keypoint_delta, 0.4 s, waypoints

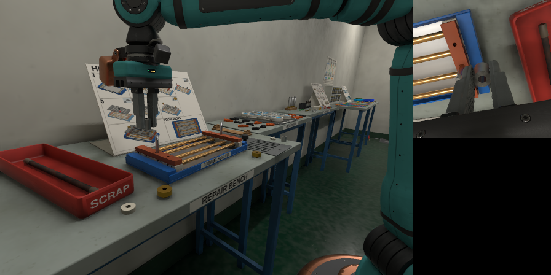R -128 85 446, 1 100 -1, -63 -1 -78, 19. Camera 217, 1 25 97, 100 -3 0

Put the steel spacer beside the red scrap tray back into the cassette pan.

R510498545488499488512500517
